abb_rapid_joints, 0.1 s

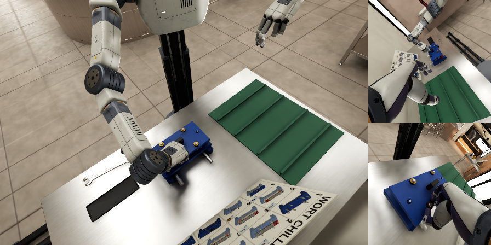R joints 61 19 -57 41 89 -100 -117, 588 -185 84, 0 0 -100, -69 73 0, 13, tips 17 27 106, 17 67 107, 7 43 74, -10 40 66, -21 39 60. L joints 107 83 -95 129 114 -64 -25, 388 243 347, 0 0 -100, -37 93 0, 70, tips 15 -5 125, 24 -89 125, 6 -89 125, -10 -40 66, -22 -40 59. Torso joints 839. Base. Camera 898 -171 745, -57 9 -82, 29 95 -10
T_ROB_R: MoveAbsJ [60.9,19.2,-57.0,40.8,88.5,-100.1,-116.8], vmax, fine, tool0;
T_ROB_R: g_MoveTo 12.8;
T_ROB_R: Set_thumb [17.5,27.3,106.5];
T_ROB_R: Set_index [17.3,67.1,107.3];
T_ROB_R: Set_middle [6.6,43.1,74.0];
T_ROB_R: Set_ring [-10.0,39.9,65.9];
T_ROB_R: Set_little [-21.4,39.3,59.9];
T_ROB_L: MoveAbsJ [106.5,83.0,-94.7,128.6,113.6,-63.7,-24.7], vmax, fine, tool0;
T_ROB_L: g_MoveTo 69.8;
T_ROB_L: Set_thumb [14.7,-4.5,124.7];
T_ROB_L: Set_index [23.6,-89.5,125.4];
T_ROB_L: Set_middle [6.3,-89.2,125.4];
T_ROB_L: Set_ring [-9.7,-40.4,65.8];
T_ROB_L: Set_little [-21.8,-39.5,59.2];
Set_torso [838.9];
Set_base [0.0,0.0,0.0];

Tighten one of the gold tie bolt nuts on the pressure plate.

T_ROB_R: MoveAbsJ [60.6,19.3,-56.7,41.0,88.5,-99.6,-116.1], vmax, fine, tool0;
T_ROB_R: g_MoveTo 6.3;
T_ROB_R: Set_thumb [17.5,32.3,106.4];
T_ROB_R: Set_index [17.3,63.1,108.3];
T_ROB_R: Set_middle [6.6,43.1,74.1];
T_ROB_R: Set_little [-21.2,39.3,59.8];
T_ROB_L: g_MoveTo 70.3;
T_ROB_L: Set_thumb [14.6,-4.6,124.8];
T_ROB_L: Set_index [23.6,-90.0,125.4];
T_ROB_L: Set_middle [6.2,-89.8,125.4];
T_ROB_L: Set_little [-21.6,-39.5,59.3];
Set_base [0.0,-0.1,0.0];
